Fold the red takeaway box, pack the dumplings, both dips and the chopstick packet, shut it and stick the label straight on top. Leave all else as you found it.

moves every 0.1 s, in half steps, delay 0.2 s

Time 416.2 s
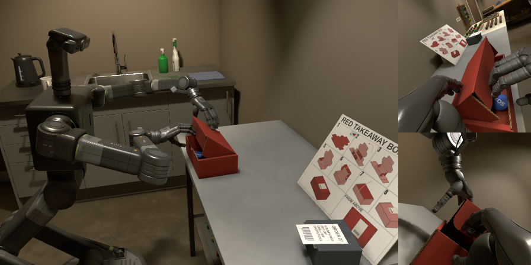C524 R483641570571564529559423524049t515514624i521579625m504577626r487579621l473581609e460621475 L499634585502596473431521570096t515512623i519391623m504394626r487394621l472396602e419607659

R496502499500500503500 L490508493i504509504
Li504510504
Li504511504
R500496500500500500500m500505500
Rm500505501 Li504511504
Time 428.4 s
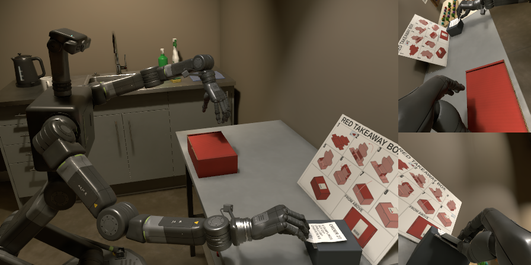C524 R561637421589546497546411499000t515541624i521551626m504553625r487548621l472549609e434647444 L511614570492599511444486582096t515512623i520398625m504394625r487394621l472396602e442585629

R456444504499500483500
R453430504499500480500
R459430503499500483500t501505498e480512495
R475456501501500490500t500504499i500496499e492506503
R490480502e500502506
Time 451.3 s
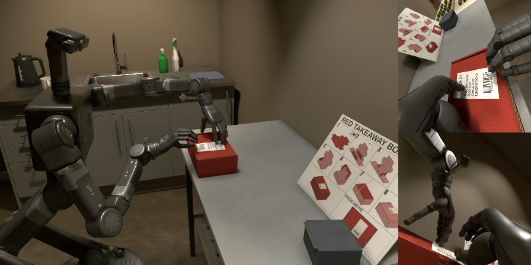C524 R489634551592534518535406498020t515529625i521563625m504564626r487563621l472566609e413673473 L509638570495599509444490582096t515512623i520398625m503387624r487394621l472396602e440599635

Lm501509503
Lm501510503
Lm501511503
Lm501512503
Lm501513503
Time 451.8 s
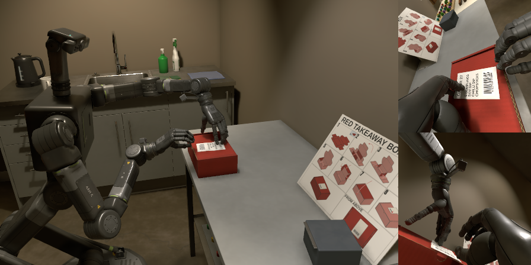C524 R487634550592534518535406498018t515530625i521563625m504564626r487563621l472566609e412673472 L509638570495600508444490582096t515512623i520398625m503388624r487394621l472396602e441599635

Lm501514503
R501500501 Lm501515503
Lm501516503
Lm501516503
R499498501 Lm501516503
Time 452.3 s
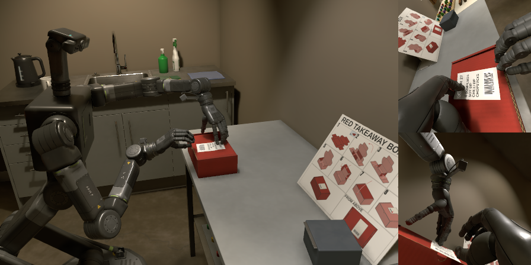C524 R487635550592534518535407498018t515530625i521563625m504564626r487563621l472566609e412673472 L509638569495600508443490582096t515512623i520398625m504391624r487394621l472396602e441599634

Lm501516503
hold
L493516507m501517503
L492516512
L492516517m501518503
L492516517
L494516519m500511502
L492518520m499511502
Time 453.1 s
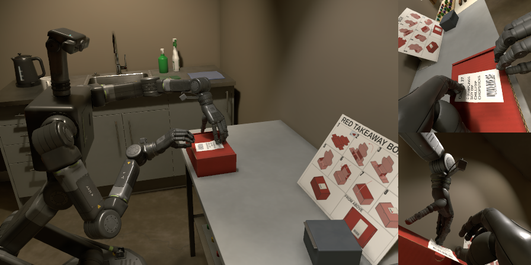C524 R487634550592534518535406498018t515530625i521563625m504564626r487563621l472566609e412673472 L509638570495600508444490582096t515512623i521398625m505397626r487394621l472396602e440599635

L494518516m499506501
Lm499506501
Lm499506501
Lm498506502
Lm498505502
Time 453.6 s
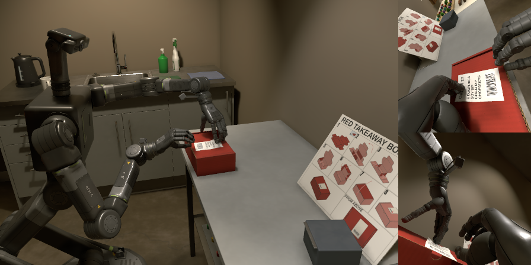C524 R487634550592534518535406498018t515530625i521563625m504564626r487563621l472566609e412673472 L508638572495600508444490582096t515512623i521398625m505398626r487394621l472396602e439599636

Lm498504502
hold
R504500498499498501500 Lm498504502
R518496489495492512500 Lm498503501
R532490480490484520500 Lm497503501
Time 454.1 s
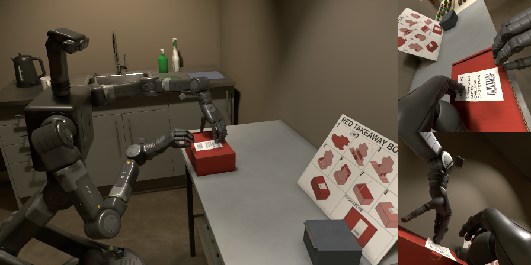C524 R487634550592534518535406498018t515530625i521563625m504564626r487563621l472566609e413673472 L508638572495600508444490582096t515512623i521398625m505397626r487394621l472396602e439599637

R538484476484478526500 Lm497502501
R540484474483476528500
R541484475484476529500
R541488475484476529500 Lm497501502
R541494478484480529500
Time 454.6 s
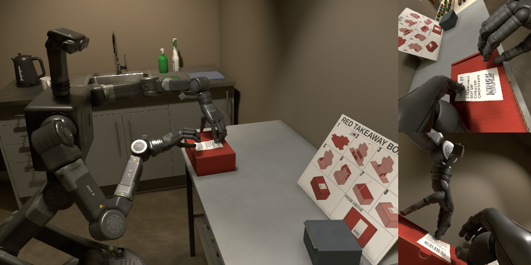C524 R495632545579555527553416516018t515530625i521563625m504564626r487563621l472566609e424664461 L508638572495599509444490582096t515512623i521398625m504396625r487394621l472396602e439599637

R543502482486484528500 Lm497500501
R545512489489492527500e546446477 Lm497499501
R543520491488496525500e538458488
R529526494492500517500e518478495 Lm497498501
R513528498
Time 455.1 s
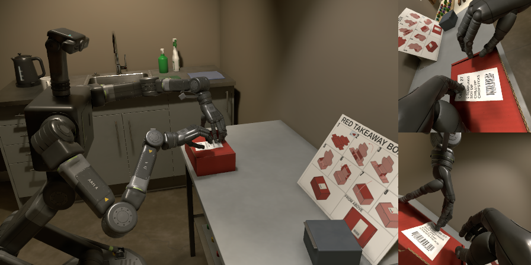C524 R504633541563573529566431530018t515530625i521563625m504564626r487563621l472566609e436650452 L508638572495599509444490582096t515512623i521398625m504396626r487394621l472396602e439599637

R501526501 Lm497498501
R499524501 Lm497498501
R501516501 Lm497497501
R504514501499500501500t500496501
Rt500494501 L502518507
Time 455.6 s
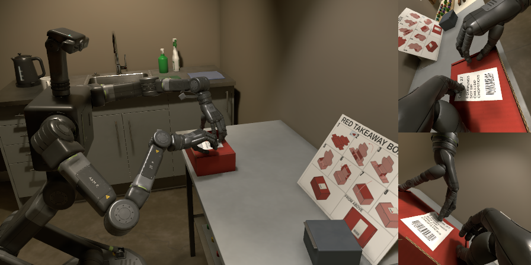C524 R506639540559576527569435532013t515535623i521563625m504564626r487563621l472566609e435651452 L508638572495599509444490582096t515512623i521398625m503395626r487394621l472396602e439599637

R504510501t500492502 L502518510m498497500
Rt500491502 L501518511
Rt500489503 L499518513
Rt499488503 L499516513
Rt499487503 L501516514m498500501
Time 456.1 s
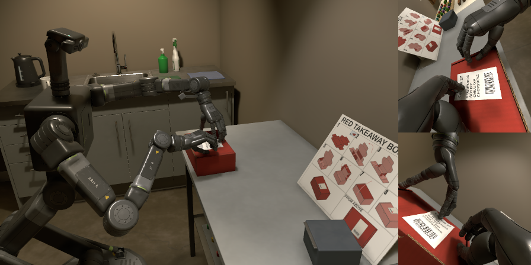C524 R506639540559576527569435532012t515536623i521563625m504564626r487563621l472566609e435651452 L508638573495599509444490582096t515512623i521398625m504393625r487394621l472396602e439599637

Rt499486503
Rt499485503 Lm497503502
Rt499484503 Lm497505502
Rt499484503 Lm496506502
Rt499483503
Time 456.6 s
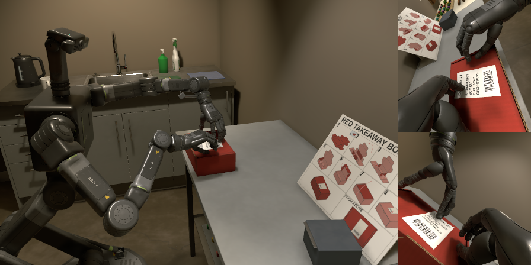C524 R506639540559576527569435532013t516535623i521563625m504564626r487563621l472566609e435651452 L507638574495599509444490583096t515512623i521398625m505389625r487394621l472396602e438599638

Rt498482503 Lm496507502
Rt498481502 Lm496508502
Rt498481502 L502516510m496509502
Rt498480502 L499516513
Rt498480503 L499516516m496510502
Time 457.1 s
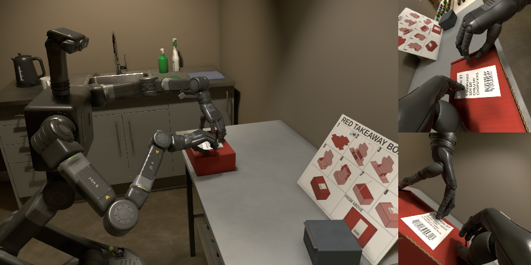C524 R506639540559576527569435532014t516534623i521563625m504564626r487563621l472566609e436651452 L507638574495599509445490583096t515512623i521397625m505390624r487394621l472396602e439599638

Rt497479503 L499516518m496511503
L499516518m496513503
Rt497478503 L500516521m495514503
Rt497478503 L497518519m496515503e497494503
Rt497477503 L497518516m498515503
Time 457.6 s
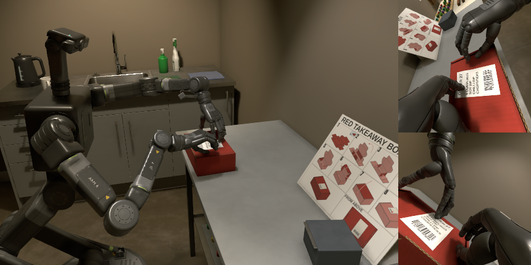C524 R507639540559576527569435532015t516533624i521563625m504564626r487563621l472566609e436651452 L507638576495600508444490583096t515512623i521397625m503390624r487394621l472396602e438600639

Rt497477502 L498518514
Rt497477502 L498518511m500514503
Lm500513503
Rt497477502
Rt497476502 Lm501512502
